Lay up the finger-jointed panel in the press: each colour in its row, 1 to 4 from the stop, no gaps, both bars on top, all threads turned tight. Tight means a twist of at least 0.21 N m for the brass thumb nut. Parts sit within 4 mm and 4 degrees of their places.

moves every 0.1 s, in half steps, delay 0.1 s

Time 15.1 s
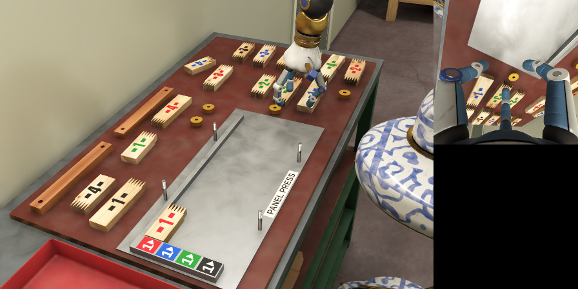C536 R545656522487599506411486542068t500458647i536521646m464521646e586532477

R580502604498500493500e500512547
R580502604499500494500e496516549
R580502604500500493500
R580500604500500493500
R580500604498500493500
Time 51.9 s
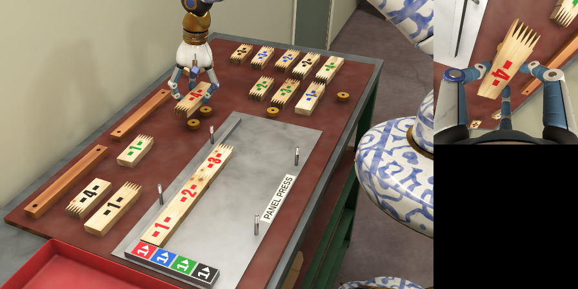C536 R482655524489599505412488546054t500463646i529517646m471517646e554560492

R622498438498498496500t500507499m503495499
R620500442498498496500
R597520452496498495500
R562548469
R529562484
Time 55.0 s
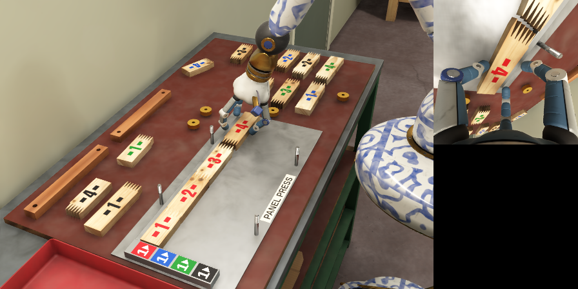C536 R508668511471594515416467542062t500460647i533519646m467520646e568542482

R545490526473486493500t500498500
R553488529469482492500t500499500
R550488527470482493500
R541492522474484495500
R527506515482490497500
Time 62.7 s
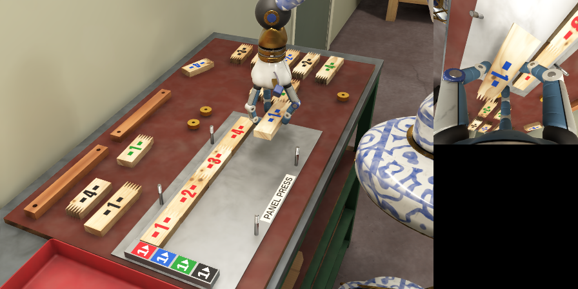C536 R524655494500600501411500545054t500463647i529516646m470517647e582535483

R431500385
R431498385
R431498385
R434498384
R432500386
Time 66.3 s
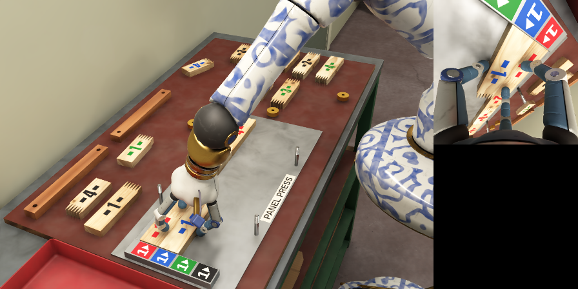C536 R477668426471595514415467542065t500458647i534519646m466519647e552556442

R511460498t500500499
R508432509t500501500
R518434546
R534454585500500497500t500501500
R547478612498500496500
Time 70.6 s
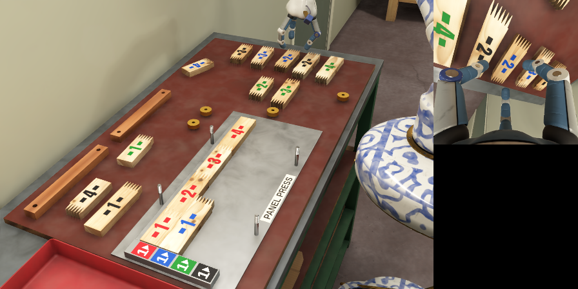C536 R554657604486599507412484544067t500458646i536521646m464520646e600568533

R461540519
R483546510
R496540502
R499532502
R497518500
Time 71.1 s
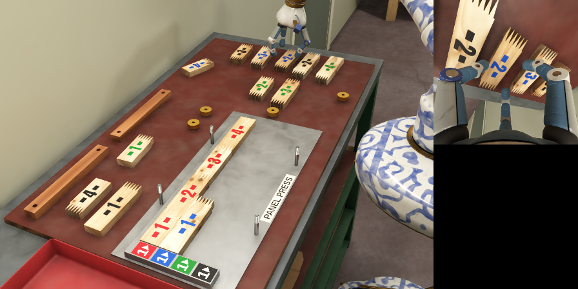C536 R548666608486599507411484544067t500458646i536521646m464520646e594578537

R496506502
R487500508
R480498510
R486498505
R501494498
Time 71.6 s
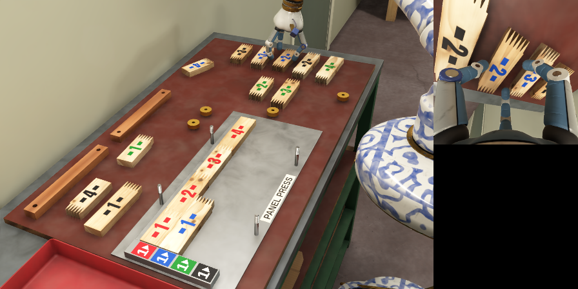C536 R545668609486599507411484544067t500458646i536521646m464520646e592581537

R507476498
R504464501
R501470506498502493500
R503484510494506488500
R502496511492506484500
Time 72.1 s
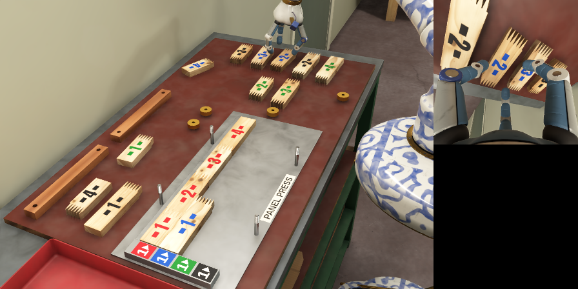C536 R545663609488599507411486544067t500458646i536521646m464520646e592580537

R503498510492504487500
R501498506496502492500
hold
hold
hold
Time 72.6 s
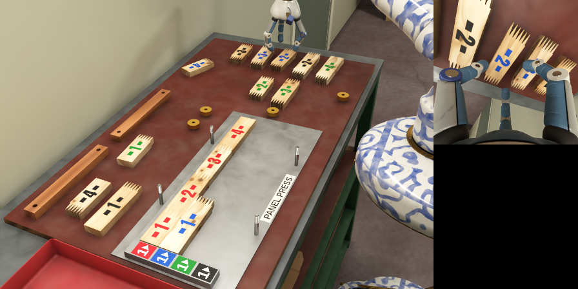C536 R546662611496600502412496548067t500458646i536521646m464520646e585590538

R504522505500504503500
R509544512504506505500
R507550510
R502540504
R499524502
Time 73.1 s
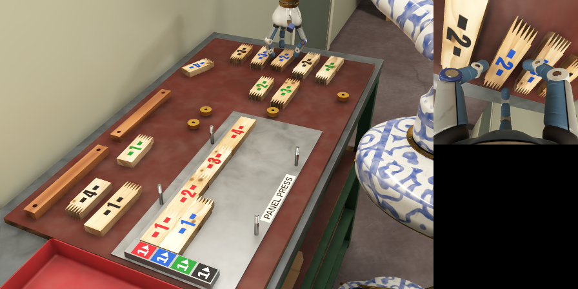C536 R547669613494600504414493550067t500458646i536521646m464520646e587592539

hold
hold
R501500498499500502500
hold
Rt500503500i498499500m502499500
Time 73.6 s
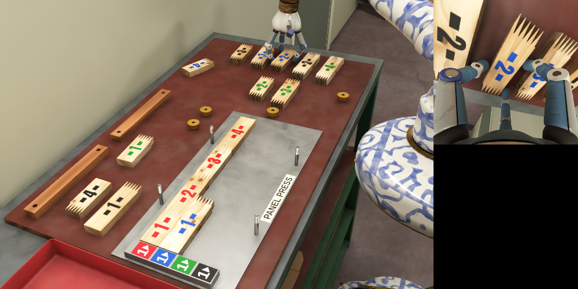C536 R547672613494600504414493550067t500458646i536521646m464520646e586594539

Rt500505500i496498500m504498500
Rm504498500
Rt500505500i496498500m504498500
Rt500505500i496498500m504498500
Rt500499500i496498500
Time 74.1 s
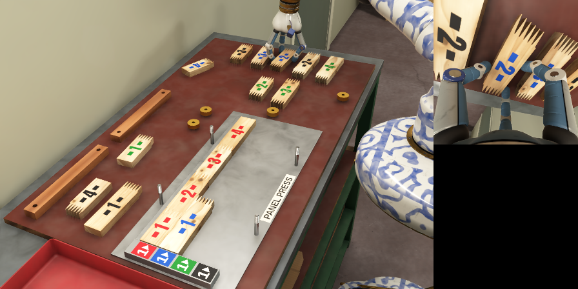C536 R547672613494600504414493550058t500463647i532519647m468519647e587594539

Rt500502499i497498499m504497499
Rt500506498i494496498m507495498
R500494500
R500470500t500507499i494496499
R500442500
R500422500502500501500
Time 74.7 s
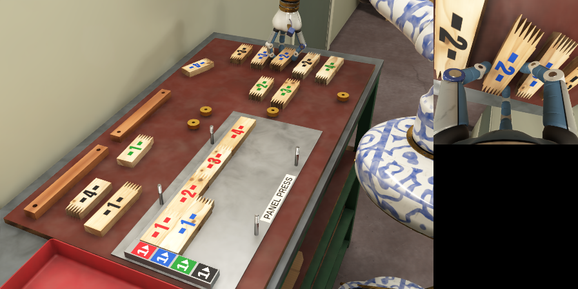C536 R547670613494600504414493550054t500463646i529518646m471518646e587593539

R500420500
R500448500
R500480500
R500498500
R501500498
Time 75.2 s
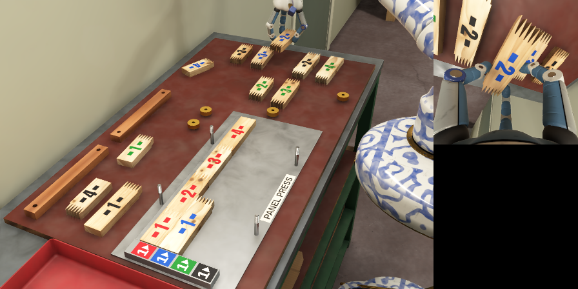C536 R547655613493600504414492550053t500464647i528518646m471518646e587586538

hold
hold
hold
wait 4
R488500459
R476500418500498500500e525396466
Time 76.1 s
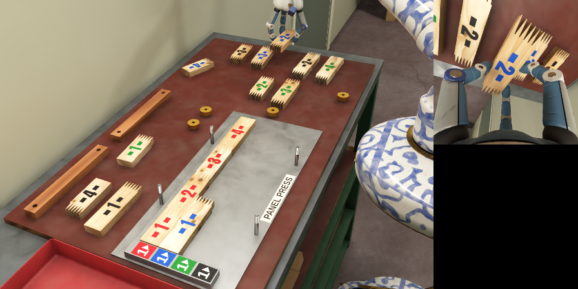C536 R547656613493600504414492550053t500464647i528518646m471518646e587586538

R470496386
R464496377i497495499
R463498371497498500500
R463498368
R463500368i496496498
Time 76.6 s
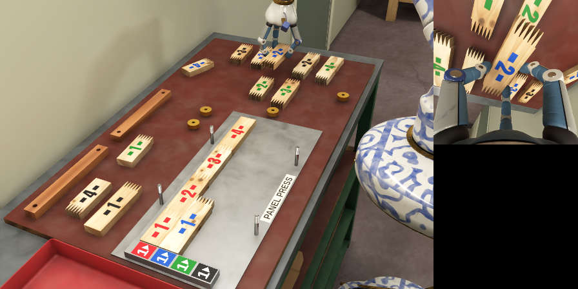C536 R538656583493600505413491549053t500464647i529518646m472518646e590560525

R461500370498498499500
R461498370
R461498370496498499500
R461498370496498499500
R462498373497496500500e485472449
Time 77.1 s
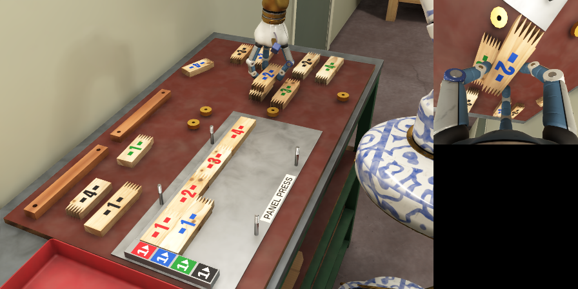C536 R528655549493600504413492548053t500464647i529518646m472518646e586546509

R462498373e484476451
R462498373e481480451
R462498373498498499500e478484449
R463498371e477488451
R461498370
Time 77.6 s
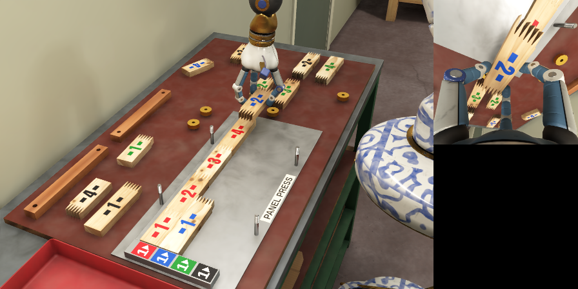C536 R518655515493600504412492546053t500464647i529518646m472518646e581540495

R460500372497498500500
R462500373
R462498373
R463498371500498500500
R462500373500496500500
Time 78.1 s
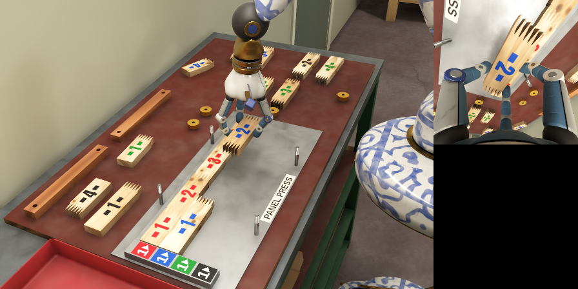C536 R507655482493600503411492545053t500464647i529518646m472518646e574539482

R470520399
R481550434
R490562470
R497558490
R500546500
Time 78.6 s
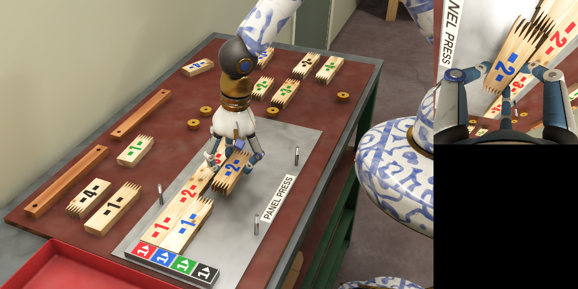C536 R502665463493600503410493544053t500464647i529518646m472518646e563544473

R502538501
R500524500
R500510500499500502500
hold
hold
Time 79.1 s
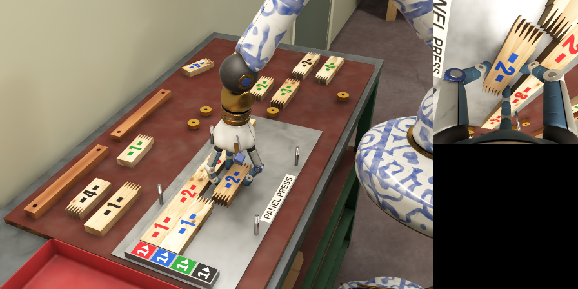C536 R502671462493600502411492544053t500464647i528518646m472518646e558548473

R502500501502500501500i497497500
R502498501504500505500t500502500i499498500m502498500
R502496501506500512500t500499500i500500499m499500500
R503492500510502517500t500499500i501500500m499500500
R503490500511502518500t500498500i501501500m498501500
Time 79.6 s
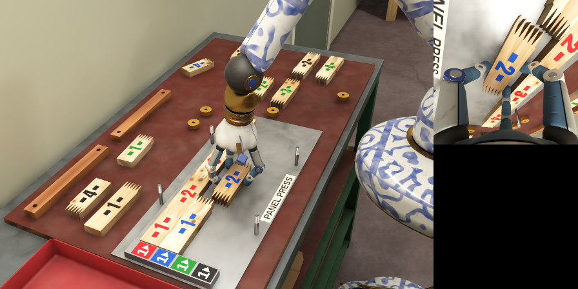C536 R502671463489599504411488544054t500463647i529518646m471518646e560546471

R500490500511502518500t500498500i502501500m498501500
R492492504508500516500
R481494509506500512500
R477496511506500509500i501500500m498501500
R477498511506500509500i501500500
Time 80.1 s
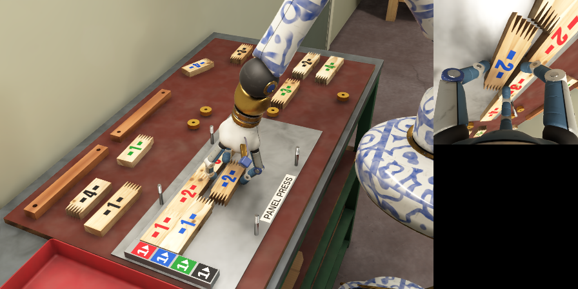C536 R499669464474596513414471543059t500460647i531519646m469520646e563543461

R487498508
R495498504
hold
Rt500501500
R502500501499498502500t500498500i503502500m497501500
R514496505490494497500i504502501
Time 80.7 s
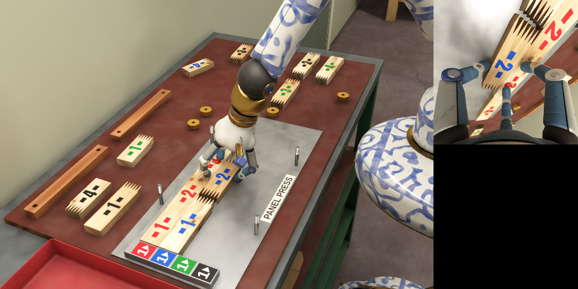C536 R497668465471595515415468543061t500460647i532519646m468520646e562543459

R530492510480490493500t500498500
R543490516472484491500m498500500
R545488516469482492500i501500500
R541488515470482493500
R533492512474486495500
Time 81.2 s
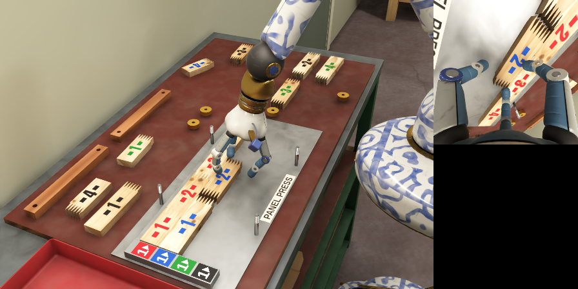C536 R505667467475597496410479538067t500458647i535521647m464521646e568541479

R520510507484492498500
R507528500
R497528490499500504500
R493516485503500510500
R493508482503500512500
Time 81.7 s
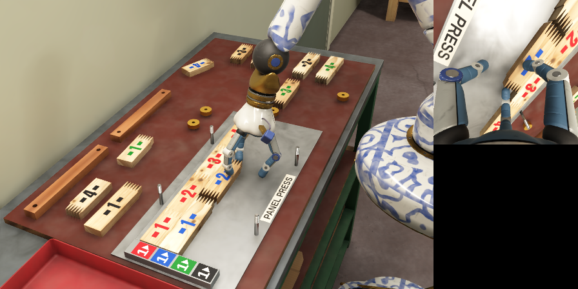C536 R509670468477596483408484535068t500458647i536521647m464521646e570545492

R490510480503498512500
R491512481501480508500
R493512482501458506500t500496502
R493510485499448504500t500494502e498538568
R493510485499450504500t500493503
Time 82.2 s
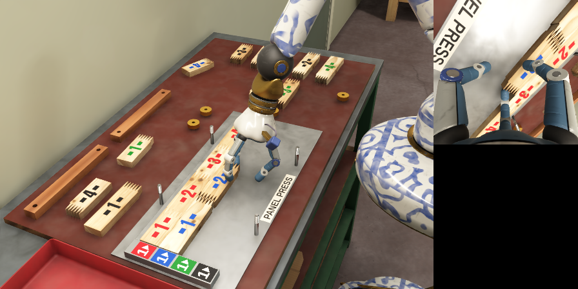C536 R508670464474595481405478521067t500463645i536521647m459519646e569546492

R493510490499468504500t500491503m509502501
Rt500490502m513505501
R493512492498494503500m515506502
R495512494498494503500t500489502m518508502
R495512494t500489502m519509501
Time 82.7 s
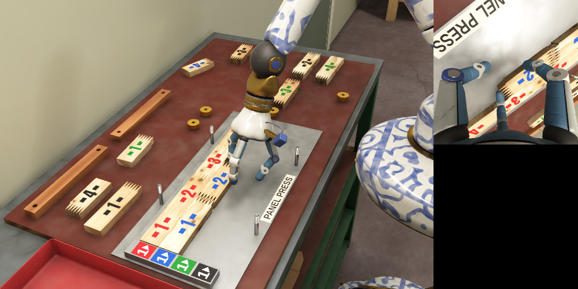C536 R508670462478595476403477500070t500462646i536521647m452513645e570550500

R495512494498492503500t500488502m520510501
R497514490492474507500t500487502m520510500
R500514490489454512500t500487502m519510499
R499512492491462513500t500486502m519511499
R494514491496480509500t500485502m521513499
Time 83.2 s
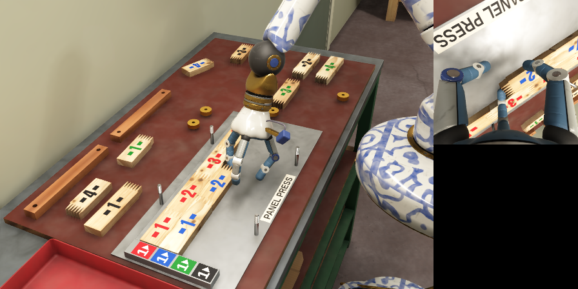C536 R508670462479593470404474487068t500462646i536521647m456513646e571554507

R494514488498490506500m523514499
Rt500484502m524515498
Rt500483503m524516498
R495514494498500503500m524516497
R494510498498512499500t500482503m524515497
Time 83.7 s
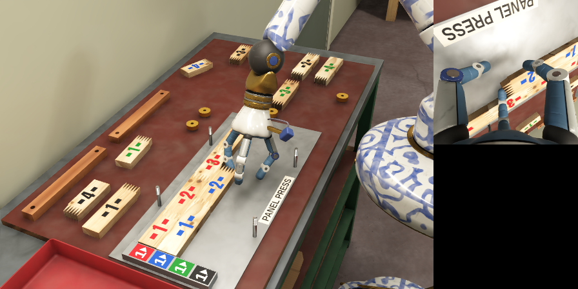C536 R508670462480592467406472481067t500462646i536521647m458515647e572556510

R493508502500520497500t500481502m523515496
R496506505501524496500t500480502m522515496
R498504506498524496500m518515496
R498502506498526496500t500484501m514513497
R496482505500518497500t500488500m509513497
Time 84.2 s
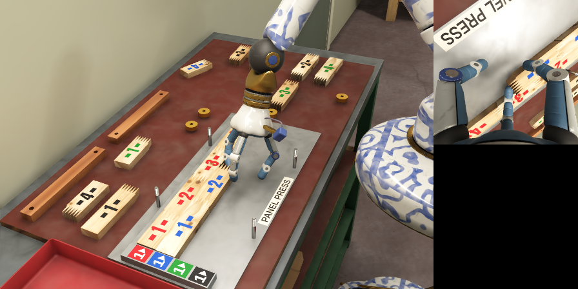C536 R508669464478593471402478501066t500454648i536521647m474524645e572552505

R497448500t500493500m504511499
R499428522502502501500t500507500m499509500
R502432558504504498500t500513499m496506501e556480519
R503456594505506494500t500512499m490496502
R506482616506508492500m487490503
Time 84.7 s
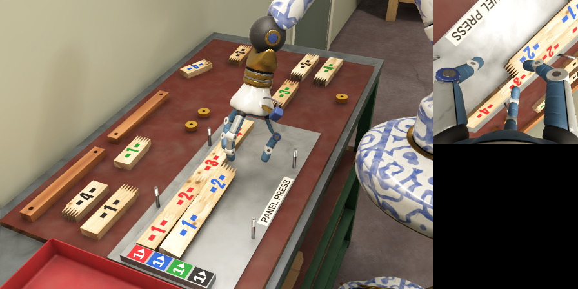C536 R508658470478594474403480511072t500451648i536521647m479536644e581546504

R508498625506510492500m490490502
R508502628506510492500m493493501
R510502629506510492500m496494500
R510504629509510492500
R509504626509510492500e508524530
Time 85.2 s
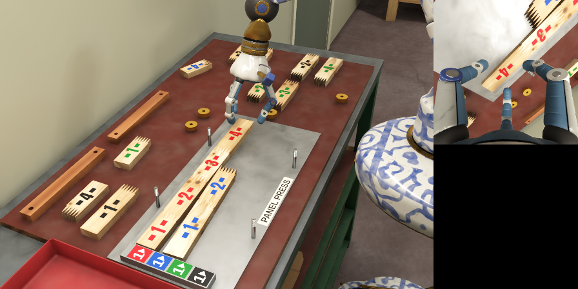C536 R510656502483596480403487518068t500457647i536521647m465523647e588549514

R508502625509510492500m499500500e505528531
R508502628509510492500e500530530
R509502626510510493500e495532526
R509502626510510493500e493534527
R508502628510510493500
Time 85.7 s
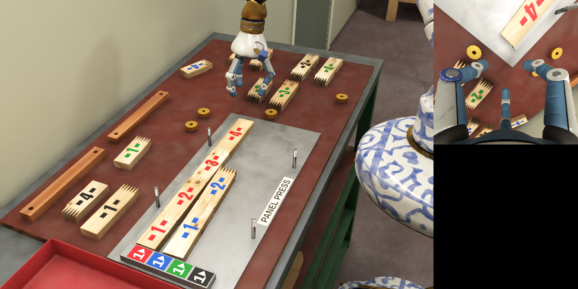C536 R513656535489599488404492526068t500458647i536521647m464521647e589557522

R507502626509510494500
R508504625509510494500
R508504628510510493500
R507502626510510493500
R506502621509510494500
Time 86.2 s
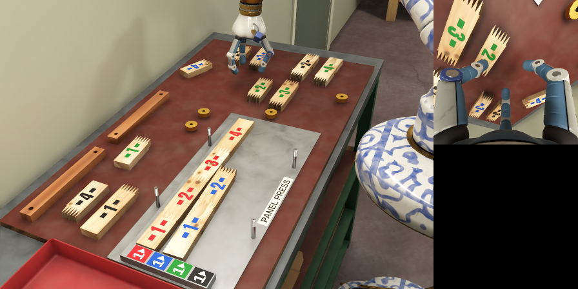C536 R516657568494600495406496534068t500458647i536521647m464521647e584570529

R504502612509510494500
R502502581508508496500
R500502537
hold
hold
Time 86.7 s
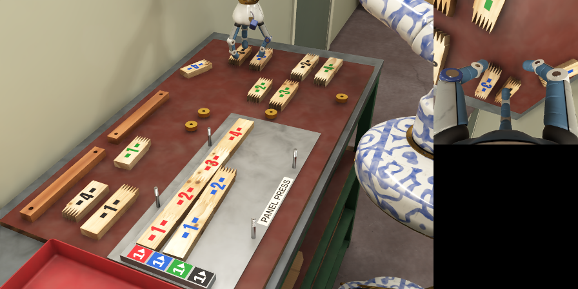C536 R518658592498600500408498540068t500458647i536521647m464521647e574588532

hold
hold
B500499500
B501491500
B503478500
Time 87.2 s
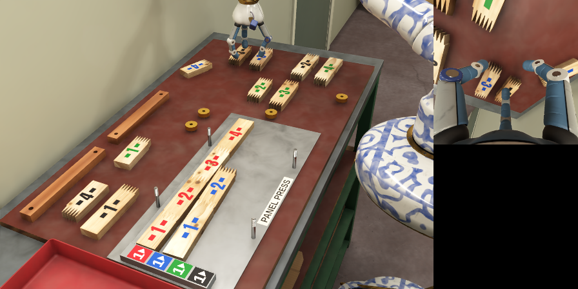C536 R517657592498600501408498540068t500458647i536521647m464521647e574588532

B504464500
R502502504500500500500 B505457500
B505457500
B504465500
B502478500
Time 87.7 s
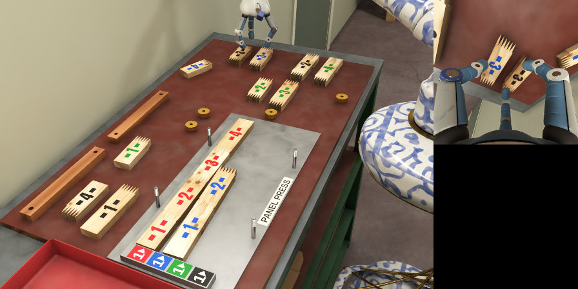C536 R524657610498600502408498540068t500458647i536521647m464521647e580587548

hold
hold
hold
hold
hold
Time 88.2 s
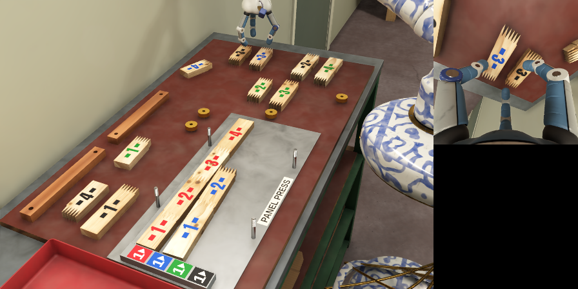C536 R525657613498600502408498540068t500458647i536521647m464521647e582587554

hold
R508528496498500499500
R515554493498500496500
R512558497
R506546499
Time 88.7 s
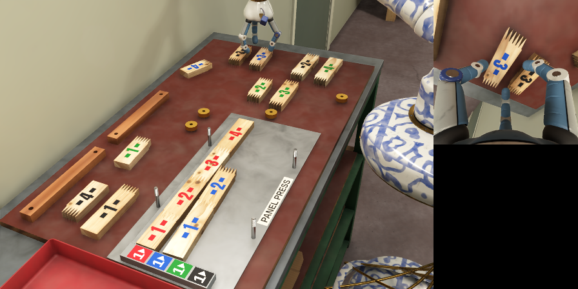C536 R527665612500600501408500540068t500458647i536521647m464521647e583588554

R503538500
R500532500
R500518500
hold
hold
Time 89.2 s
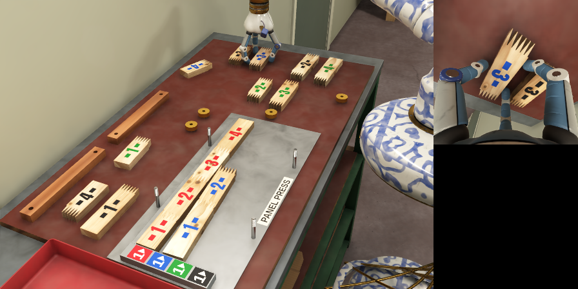C536 R527673612500600501408500540068t500458647i536521647m464521647e583592555

hold
Rt500503500i498498500m503499500
Rt500506500i496497500m504497500
Ri496497500m504497500
Rt500506500i495497500m504497500
Rt500501500i495497500m505497500
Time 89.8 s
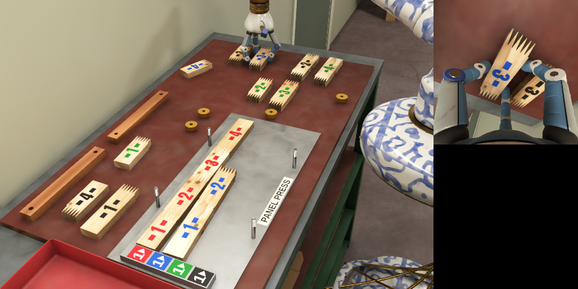C536 R527672612500600501408500540059t500463647i532519647m467519647e583592555

Rt500503499i497498499m504498499
Rt500507498i494496498m507496498
hold
R500494500t500508498i494496498m505496498
R500470500m506496498
R499442502
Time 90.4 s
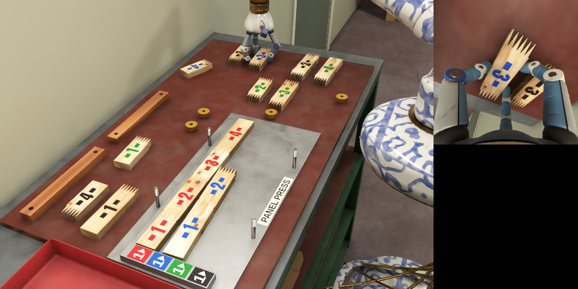C536 R527672612500600501408500540054t500464647i529518646m471518646e583592555

R500422500m505496499
R498420499
R501448498
R500480500
hold
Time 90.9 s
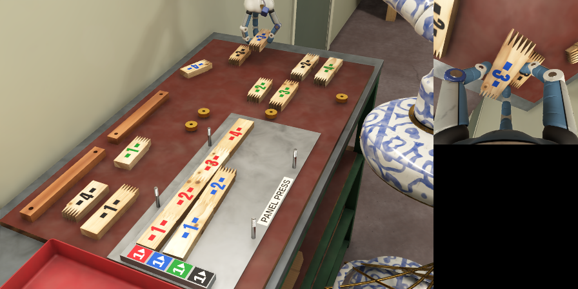C536 R527656612500600501408500540053t500464647i529518646m472518646e583585553

hold
R494500451
R488500402i495495499m504495499e539410481
R487496372500502500500e537402470
R487496366e524416461
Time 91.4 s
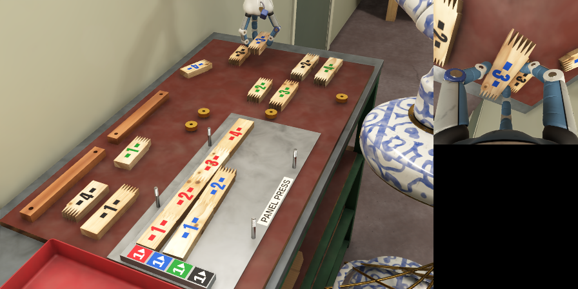C536 R526656603500600501408500540053t500464647i529518646m472518646e587576551

R485498365e513428455
R485496362
R485496365497502500500
R485498365
R483498364
